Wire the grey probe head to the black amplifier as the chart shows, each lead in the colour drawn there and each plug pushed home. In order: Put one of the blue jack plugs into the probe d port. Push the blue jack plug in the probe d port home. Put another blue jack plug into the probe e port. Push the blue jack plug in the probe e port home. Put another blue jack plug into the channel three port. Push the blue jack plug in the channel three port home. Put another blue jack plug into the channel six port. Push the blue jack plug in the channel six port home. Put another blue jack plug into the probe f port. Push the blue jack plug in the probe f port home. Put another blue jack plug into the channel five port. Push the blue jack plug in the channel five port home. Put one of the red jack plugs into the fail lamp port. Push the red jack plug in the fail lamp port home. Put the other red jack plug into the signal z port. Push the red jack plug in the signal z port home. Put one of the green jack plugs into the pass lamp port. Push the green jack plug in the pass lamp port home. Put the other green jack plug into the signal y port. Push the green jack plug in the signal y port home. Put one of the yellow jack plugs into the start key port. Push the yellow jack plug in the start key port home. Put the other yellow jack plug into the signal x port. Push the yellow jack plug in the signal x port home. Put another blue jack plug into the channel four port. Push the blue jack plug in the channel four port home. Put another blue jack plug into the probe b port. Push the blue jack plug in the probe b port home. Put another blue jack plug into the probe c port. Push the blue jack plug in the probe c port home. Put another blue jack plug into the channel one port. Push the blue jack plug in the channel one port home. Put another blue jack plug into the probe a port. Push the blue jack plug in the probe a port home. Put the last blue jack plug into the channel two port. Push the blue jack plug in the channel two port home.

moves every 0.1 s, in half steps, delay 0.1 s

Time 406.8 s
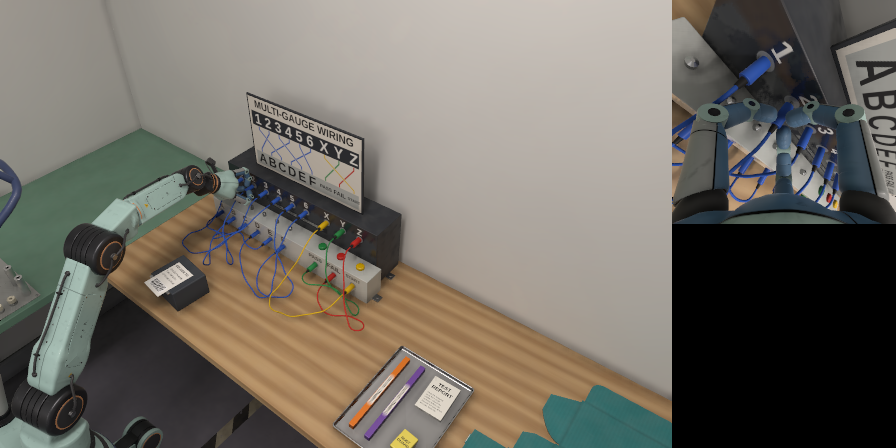C540 R424755600552558562585460466016t500483632i512506630m484509632e357708481

R494502491496498501500i503502502
R491502488496496503500
R491506486496496503500i501501501
R494506489496498503500
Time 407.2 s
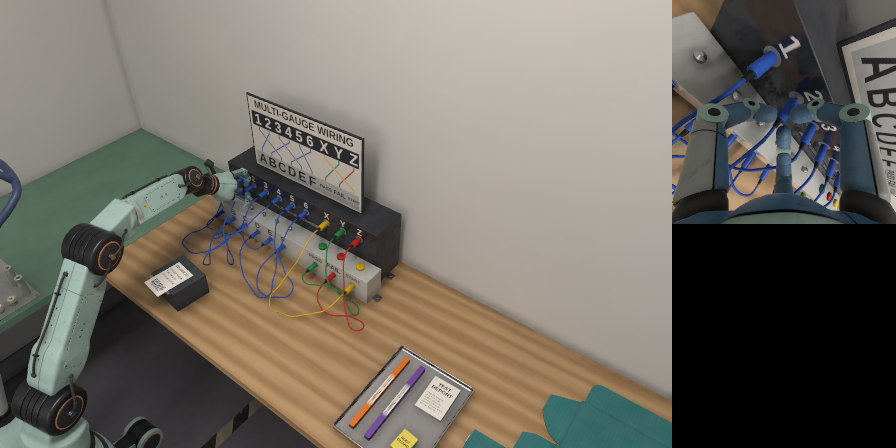C540 R422756598550561562586460469019t500483633i514508632m484509632e356706479

R497504495
hold
Rt500501500m501500500
Rt500505500i496498500m504498500
hold
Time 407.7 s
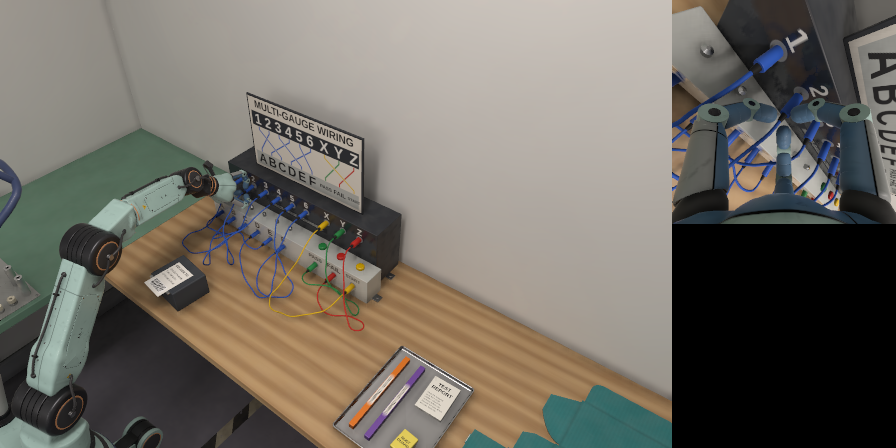C540 R422757597549562561587461470017t500484633i514508632m485508632e356706479

Rt500505500m504498500
Rt500504500i496498500m504498500
Rt500504500i496498500m504498500
Rt500499500i501500500m504498500
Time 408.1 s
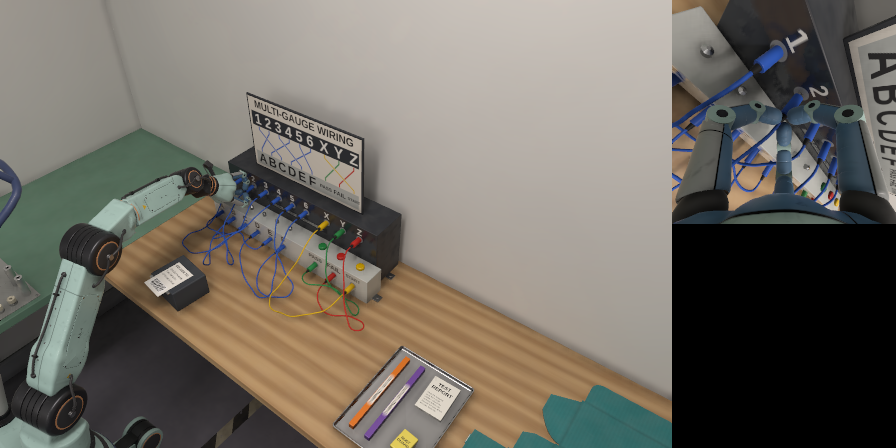C540 R422756597549562561587461470007t500489633i510506633m490506633e356706479

Rm504497500
Rt500503498i496497497m504498497
Rt500506497i493496497m505497496
Ri493496496m505497495
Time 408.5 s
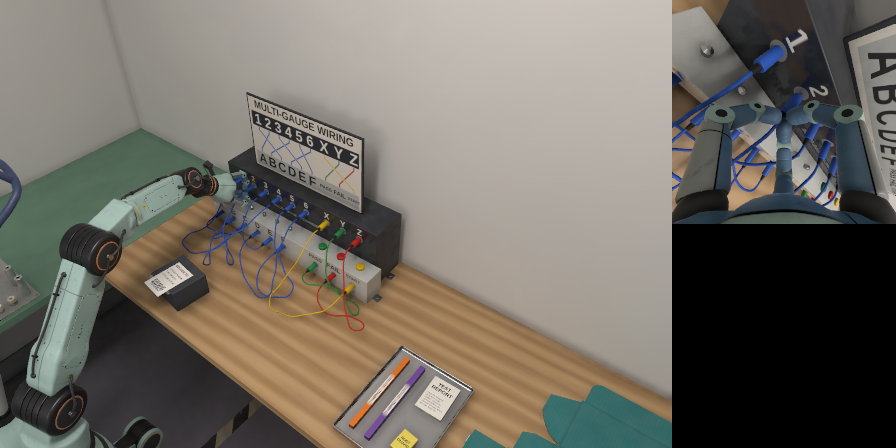C540 R422757597549562561587461470003t500490632i508505631m492505632e356706479

Ri496498498m504497496
Rt500505497i497498498m505496496
R500498502i496498498m506496495
R500496502t500506497
R503496504t500506496i495497497m507495494
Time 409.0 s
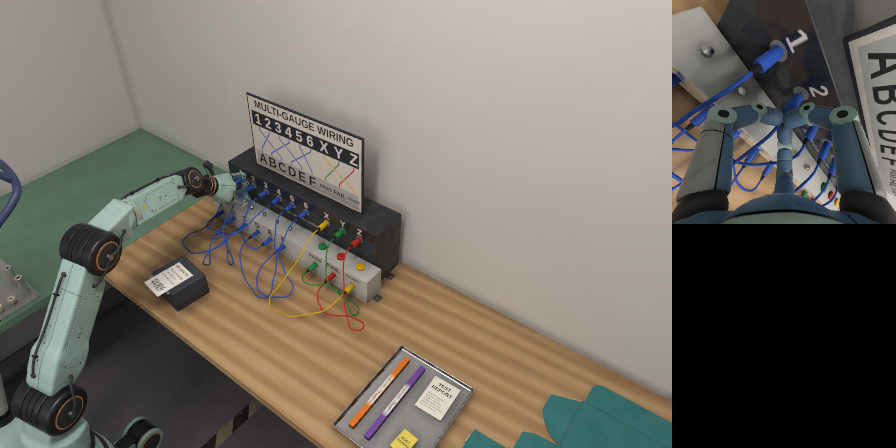C540 R422756597549562561587461470002t500490632i506504630m492506632e356706479

R506498507t500507495i494497496m508494493
R508500509i494496496m509494493
R508502511t500508495i494496495m510493492
R509502512t500509495i493496495m511493492
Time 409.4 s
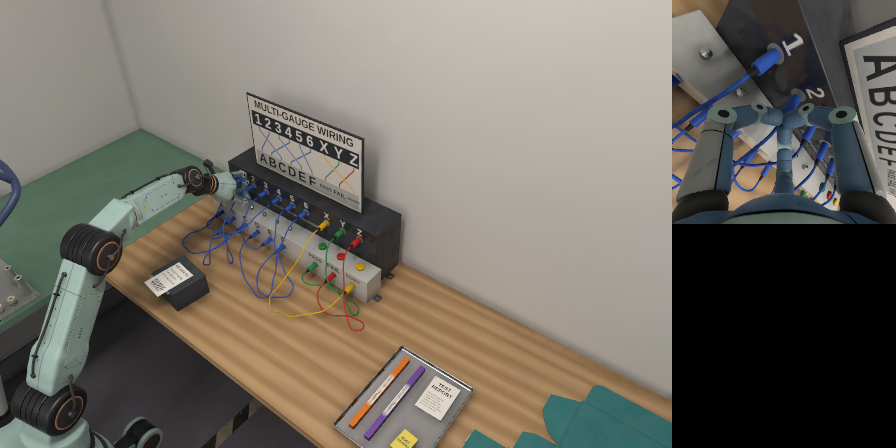C540 R422755597549562561587461470001t500490632i505503630m491505632e357707480

R511504512t500509494i493496495m512493491
R511504514t500510494i492495495
R513504516t500510493i492495494m513493490
hold
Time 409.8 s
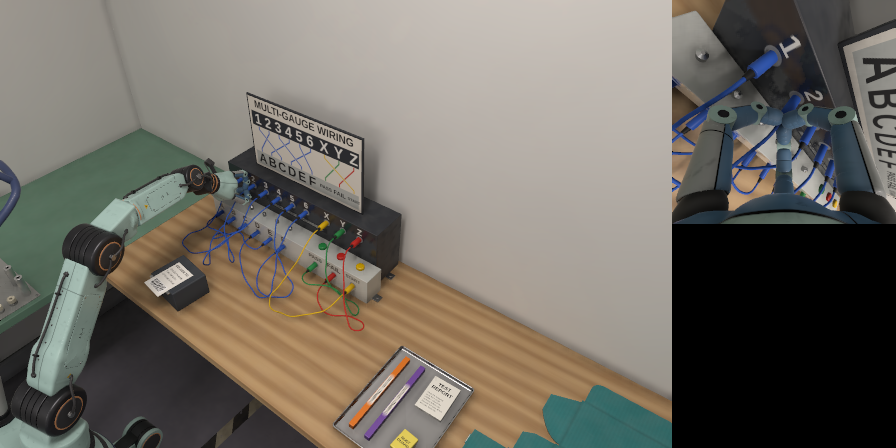C540 R423756599549562561587461470001t500490632i505503629m491505632e357708481

hold
hold
R505500503
R500500498500500500500t500511493
Rt500507495i496498497m509495493
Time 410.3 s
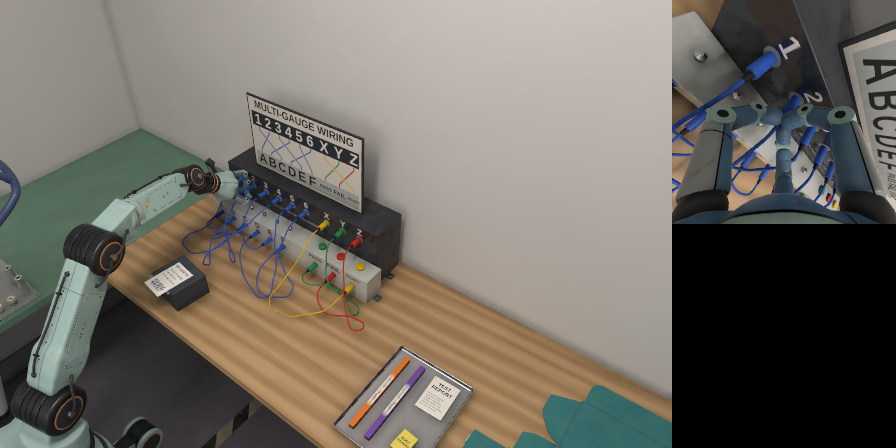C540 R423756599549562561587461470001t500490632i505503629m491505632e357707480

Rt500500498i503502501m501500498
Rt500495500i508505503m496503500
R500498500t500494500i509505503m495503500
Rt500494501m495503501
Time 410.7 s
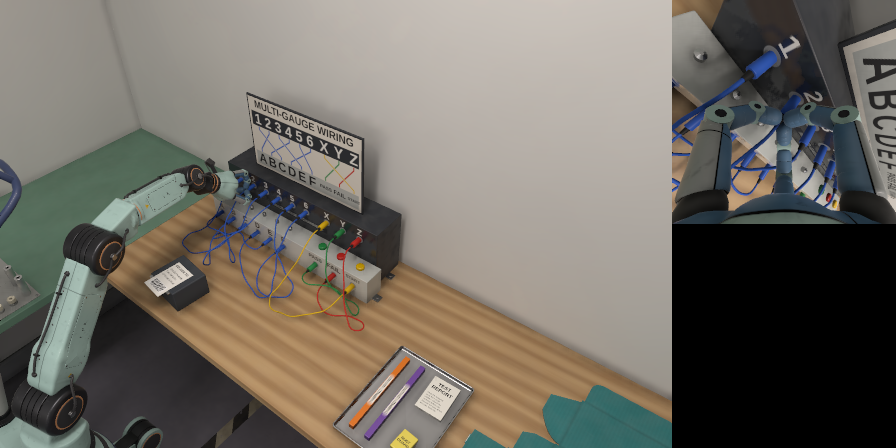C540 R423756599549562561587461470010t500486632i511506631m488507632e357707480

Rt500497500
Rt500499500
Rt500495500i505503500m495503500
R495494495t500484501i514508501m486508501
R489486488
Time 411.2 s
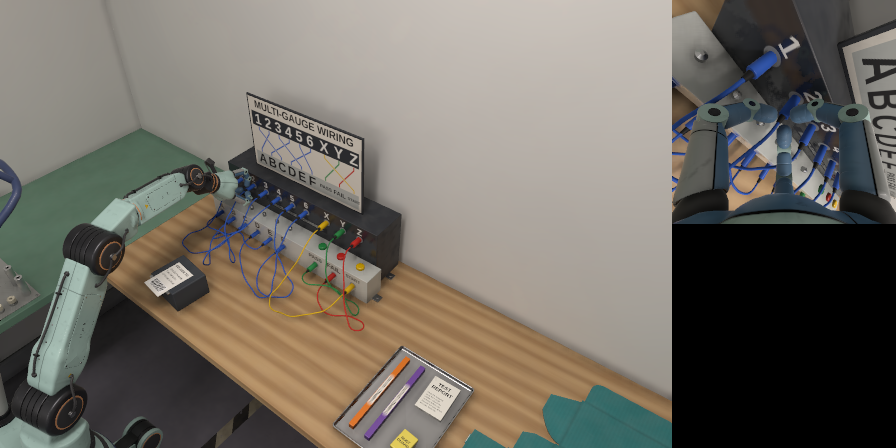C540 R423755598549562561587461470022t500480633i516509632m484510632e357707480

R483472479
R480460473
R474442465i502501500
R467430460502500498500
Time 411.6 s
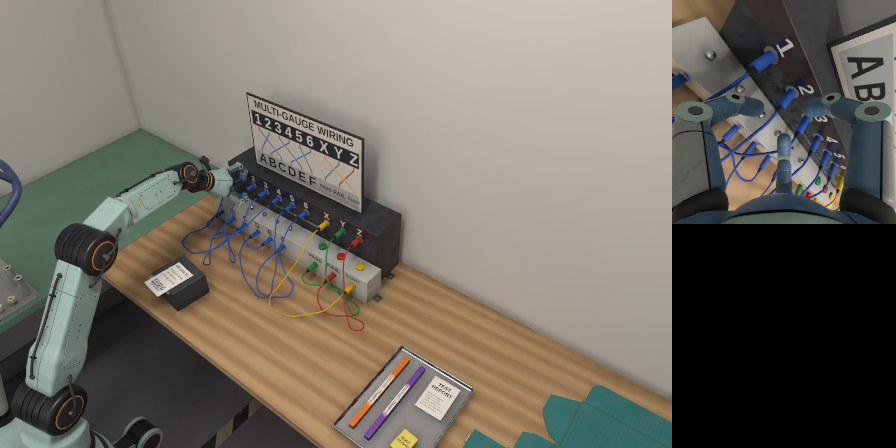C540 R419748594549562561587461470048t500467633i527516633m472516633e354701473

R463426450504500497500
R465434440
R467446429504500497500
R467458421505500495500
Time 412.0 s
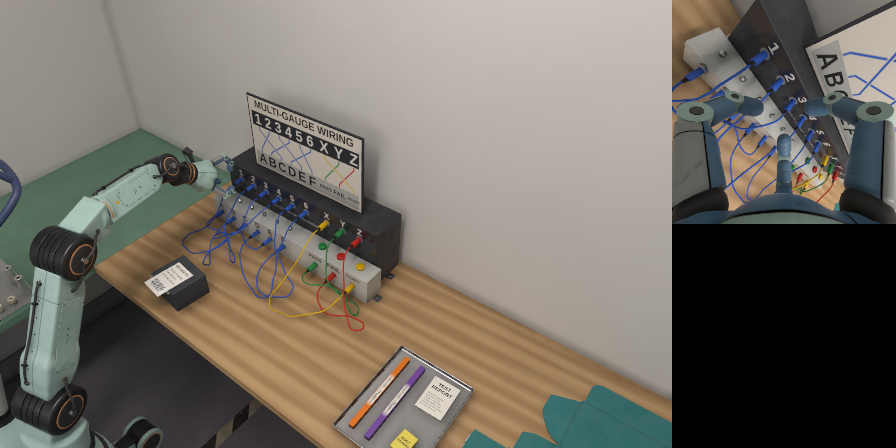C540 R411733582551559563586460469049t500467633i528516633m472516633e347692458

R470474414505500497500
R473488410505500497500
R477498409505500495500
R479500410505500495500
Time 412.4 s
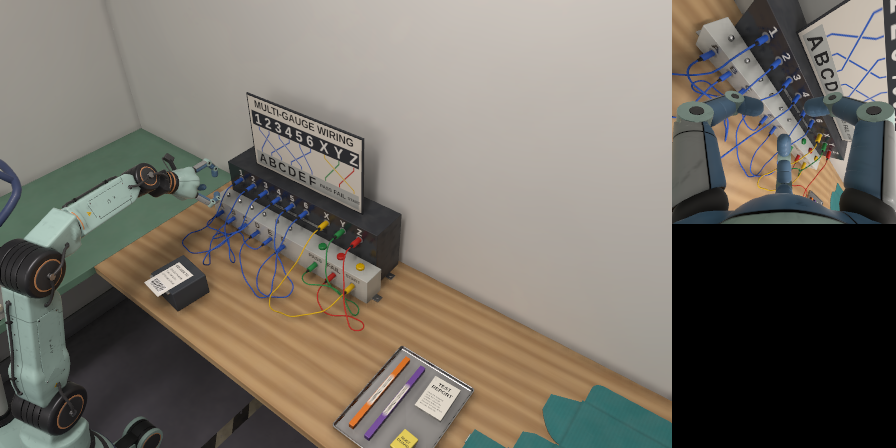C540 R405728563553554566584458467049t500467633i528516633m472516633e340686438

R483502426505500497500
R487502450504500497500
R495502475
hold
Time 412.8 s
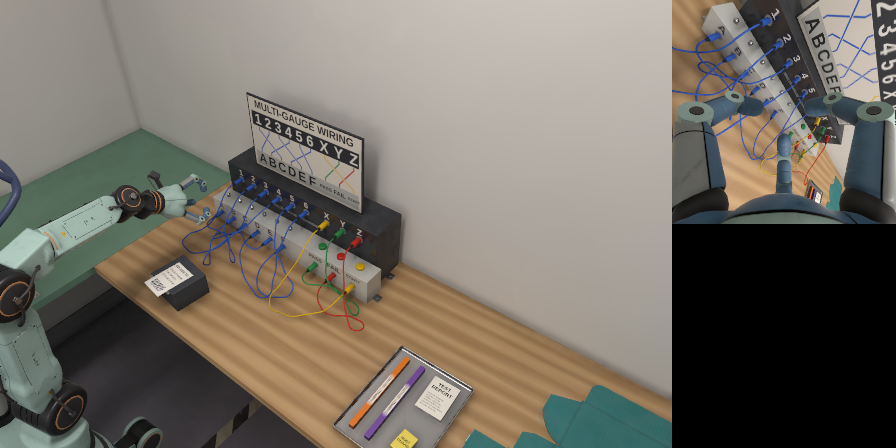C540 R402728549554549568583456466049t500467633i528516633m472516633e334684426

hold
hold
hold
hold
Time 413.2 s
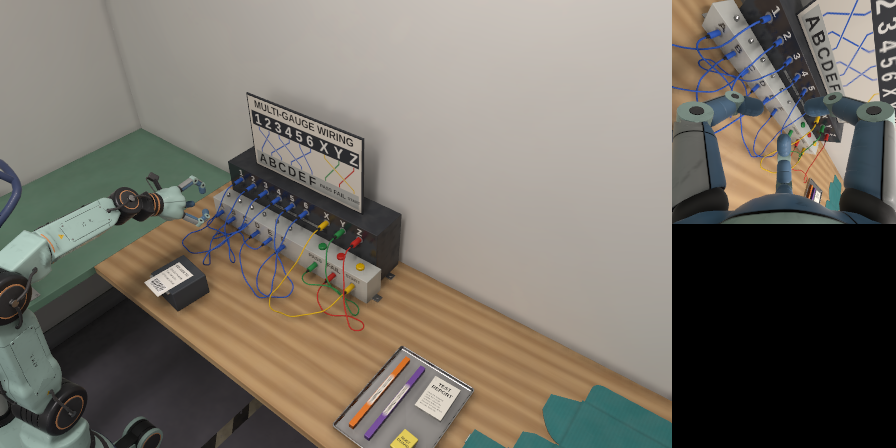C540 R402728548554550568583457466049t500467633i528516633m472516633e335684426

hold
hold
hold
hold
